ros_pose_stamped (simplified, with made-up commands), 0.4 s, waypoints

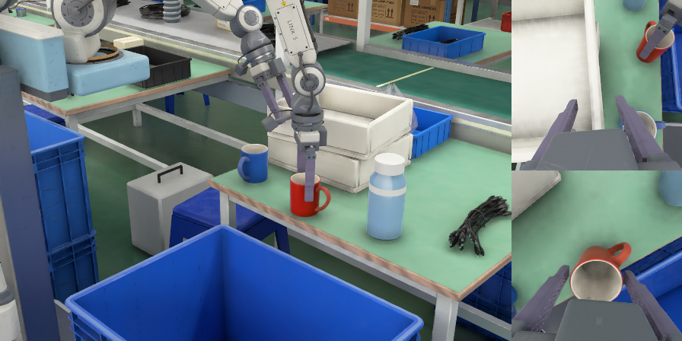R 575 -506 60, 0 0 -100, -64 -77 0, 80. L 709 -341 150, 6 -49 -87, -99 -13 0, 56. Camera -432 -1309 668, 67 63 -41, 68 -73 -1
right_pose: {position: {x: 0.5754, y: -0.5059, z: 0.0599}, orientation: {x: 0.940, y: -0.341, z: -0.002, w: 0.001}}
right_gripper: {position: 0.0800}
left_pose: {position: {x: 0.7086, y: -0.3408, z: 0.1501}, orientation: {x: 0.725, y: -0.639, z: 0.194, w: 0.170}}
left_gripper: {position: 0.0560}

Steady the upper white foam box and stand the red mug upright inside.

right_pose: {position: {x: 0.5751, y: -0.5058, z: 0.0565}, orientation: {x: 0.940, y: -0.341, z: -0.001, w: 0.002}}
right_gripper: {position: 0.0400}
left_pose: {position: {x: 0.7092, y: -0.3420, z: 0.1460}, orientation: {x: 0.725, y: -0.638, z: 0.194, w: 0.170}}
left_gripper: {position: 0.0160}
